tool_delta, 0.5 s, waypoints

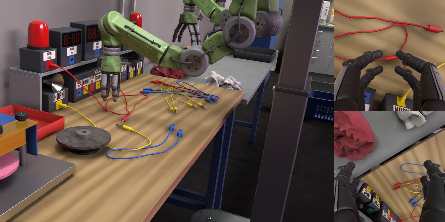R 122 272 1911, 0 100 0, 62 0 -78, 126, tips 18 -74 147, 18 74 147, -18 74 147, -18 -74 147. L -168 404 1310, 2 100 0, -1 0 -100, 23, tips 19 19 147, 18 -20 147, -18 -20 146, -18 19 146. Base. Camera 461, 3 32 95, 100 -9 0

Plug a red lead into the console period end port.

R500500500500500500500i500500500 L503521505497500598501t500501500i500500500m500500500r500500500 B500500500
